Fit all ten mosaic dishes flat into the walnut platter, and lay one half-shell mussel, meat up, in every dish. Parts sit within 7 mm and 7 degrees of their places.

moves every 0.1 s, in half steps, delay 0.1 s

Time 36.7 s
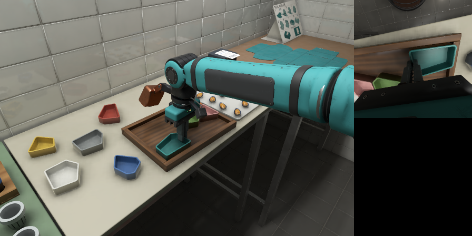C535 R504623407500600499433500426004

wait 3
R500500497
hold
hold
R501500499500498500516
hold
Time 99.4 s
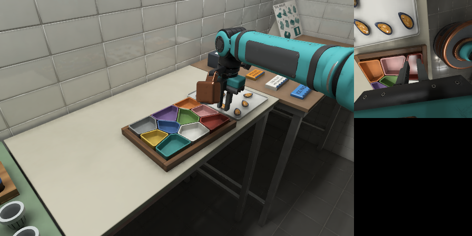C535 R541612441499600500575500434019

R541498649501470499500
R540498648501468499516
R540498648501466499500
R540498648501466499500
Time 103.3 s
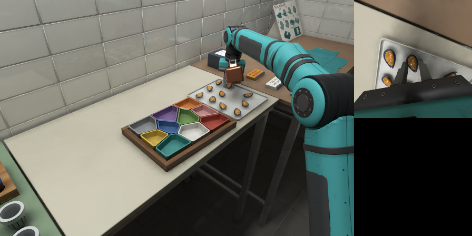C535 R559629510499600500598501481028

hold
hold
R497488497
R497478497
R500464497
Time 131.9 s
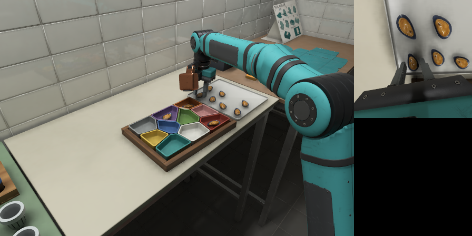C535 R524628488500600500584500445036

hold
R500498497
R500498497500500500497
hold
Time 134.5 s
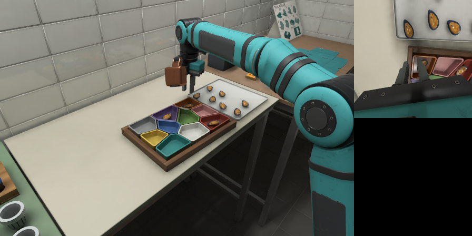C535 R509613469500600501588500452020

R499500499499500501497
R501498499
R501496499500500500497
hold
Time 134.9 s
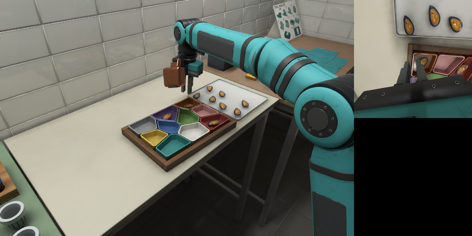C535 R509613468500600500588500452017

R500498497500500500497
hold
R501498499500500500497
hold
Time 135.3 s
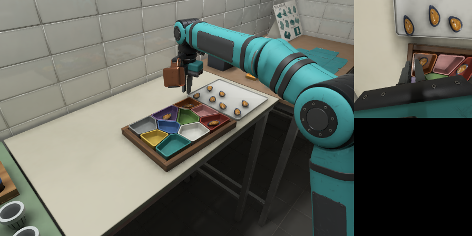C535 R508613468500600500588500452005

R500496497500500500497
R506500506500500500531
R517504520500498500500
R534510547500496500500
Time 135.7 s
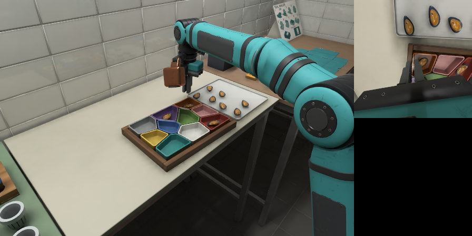C535 R509613469500600500588500452019

R554518576500492500500
R558524586500492500500
R551524573500492500500
R533514546
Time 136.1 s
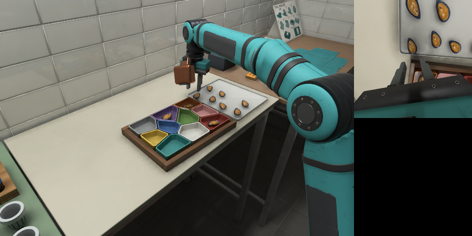C535 R517617482500600500590500456036

R517504520
hold
hold
hold
hold
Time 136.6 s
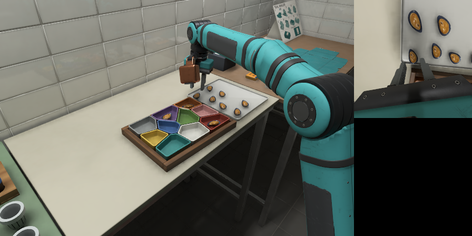C535 R520618486500600500591500458036

hold
hold
R499498496
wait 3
R501510499
R501524499
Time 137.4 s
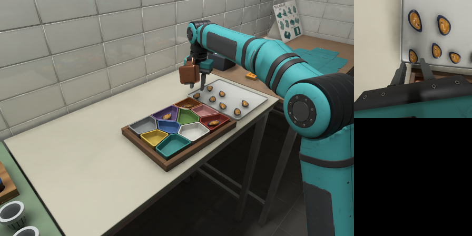C535 R520619486500600500591500458036

R501538499
R500542497
R500536497
R500526497
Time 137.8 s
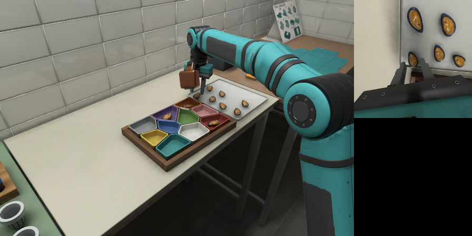C535 R520624486500600500591500458036

R500516497
hold
R500502497
hold
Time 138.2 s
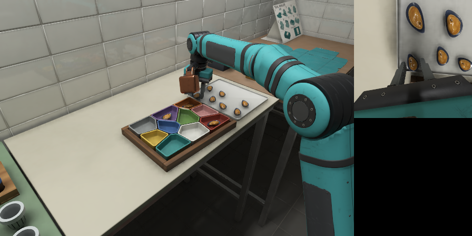C535 R521629486500600500591500458036

R500498497500500500497
hold
R500496497500500500497
hold
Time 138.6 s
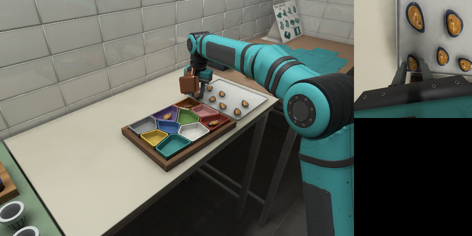C535 R521629486500600500591500458033

R500496497501500501497
hold
R500498497501500499497
hold
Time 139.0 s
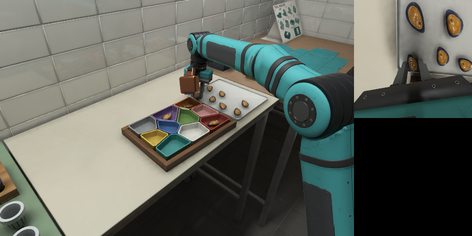C535 R521629486499600500591501458028

hold
hold
R499488499
R499478499
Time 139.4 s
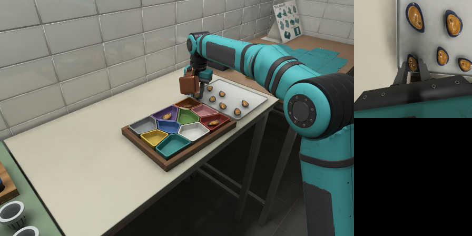C535 R521629486500600500591500458028

R500464497
R499456496
R493442487
R481436474500498500500
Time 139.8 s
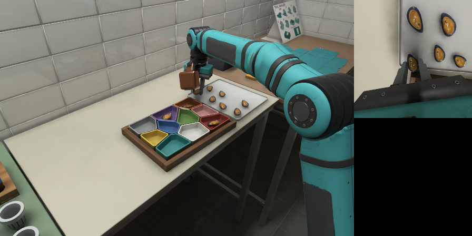C535 R521624486500600500591500458028

R459440443500496500500
R435454412500494500500
R419472392500494500500
R412486385500494500500
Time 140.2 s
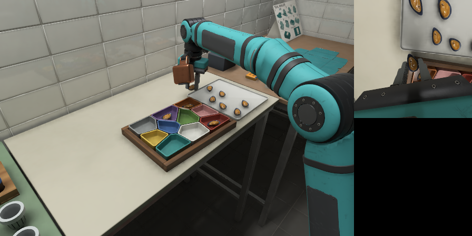C535 R513614476500600500592500460028

R412494382500492500500
R412496382499492501500
R412496382500490503500
R410498384499490501500
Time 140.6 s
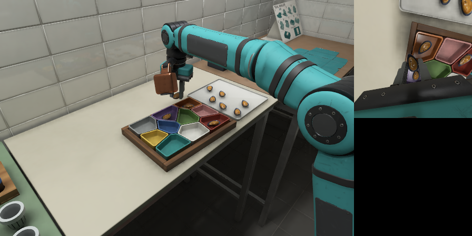C535 R499613458500600501593500463028

R412498382499492501500
R412500382499492501500
R417502388
R424508398500494500500
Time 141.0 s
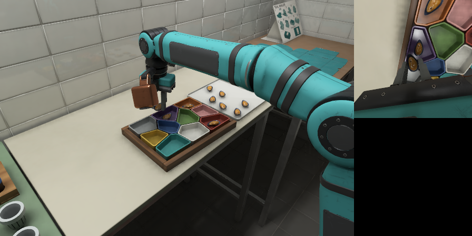C535 R481613435500600501595500469028

R444516424
R463520450
R483516477
hold
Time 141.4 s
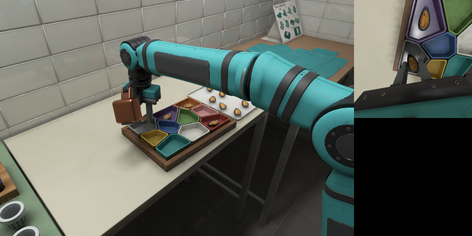C535 R472616422500600501596500471028

hold
hold
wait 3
R504498501
hold
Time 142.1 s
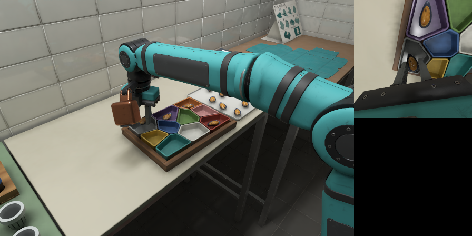C535 R471617422500600500596500471028

hold
hold
hold
R503508497
R503518497500504500500
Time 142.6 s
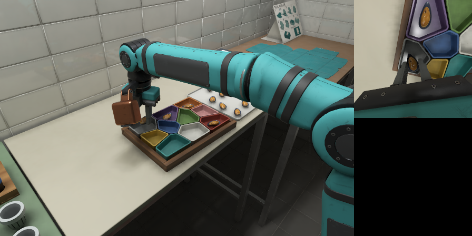C535 R472617422500600500596500471028

R503532497
R503536500
R503532500
R503524500
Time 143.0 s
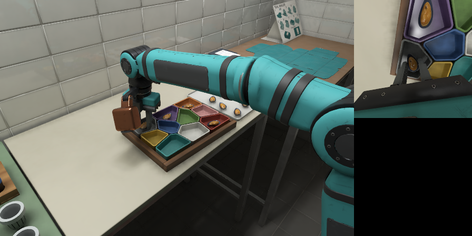C535 R472623422500600500595500469028

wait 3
R501498499
hold
R501498499499500501503
hold
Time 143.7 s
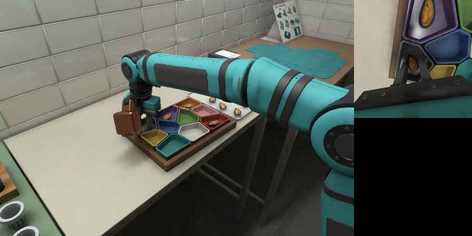C535 R472625422500600500595500469028

hold
hold
hold
hold
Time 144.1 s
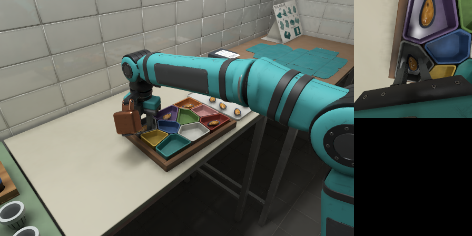C535 R472625422500600500595500469028

hold
hold
R501484499
R501468499
R501450499
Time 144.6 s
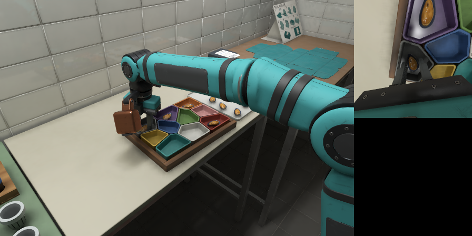C535 R472625422500600500595500469031

R506442503
R527442519
R552450542
R581464567
